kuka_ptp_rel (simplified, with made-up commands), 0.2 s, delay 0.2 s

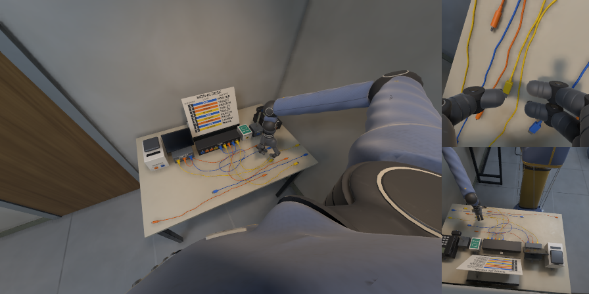R joints 78 67 -112 102 -71 -12 101, 546 -565 88, -17 -12 -98, 89 41 -21, 26, tips 0 -25 159, 15 23 160, -15 23 161. Torso joints 930. Base. Camera 125 -39 939, 57 -23 -79, -38 -92 0

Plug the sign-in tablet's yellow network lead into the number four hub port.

PTP_REL {A1 -0.79, A2 0.42, A3 0.11, A4 -0.86, A5 0.77, A6 0.43, A7 1.06}
GRIP(25.8)
